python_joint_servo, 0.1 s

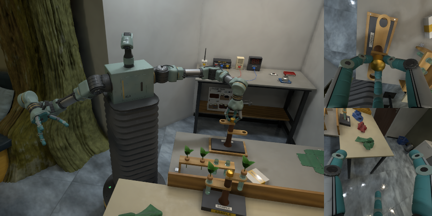R joints -38 46 82 122 -101 94 -141, 288 -504 355, 83 33 -45, 34 -94 -6, 142, tips 0 -82 147, 71 41 147, -71 41 147. L joints 84 78 -79 88 -131 117 -23, 426 550 239, -1 0 -100, 99 10 -1, 27, tips 0 21 145, 19 -10 146, -19 -10 146. Torso joints 453. Base. Camera 1378 -423 1058, -78 38 -50, 43 90 2
right.servo_j([-0.666, 0.803, 1.439, 2.137, -1.759, 1.643, -2.459])
right.gripper.move(0.142)
right.move_thumb(0.000, -0.082, 0.147)
right.move_index(0.071, 0.041, 0.147)
right.move_middle(-0.071, 0.041, 0.147)
left.servo_j([1.466, 1.355, -1.379, 1.532, -2.287, 2.046, -0.410])
left.gripper.move(0.027)
left.move_thumb(0.000, 0.021, 0.145)
left.move_index(0.019, -0.010, 0.146)
left.move_middle(-0.019, -0.010, 0.146)
torso.move(0.453)
base.move(0.000, 0.000, 0.000)

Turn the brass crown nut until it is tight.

left.servo_j([1.506, 1.360, -1.432, 1.539, -2.267, 2.023, -1.005])
left.gripper.move(0.012)
left.move_thumb(0.000, 0.000, 0.134)
left.move_index(-0.008, 0.005, 0.128)
left.move_middle(0.008, 0.005, 0.128)
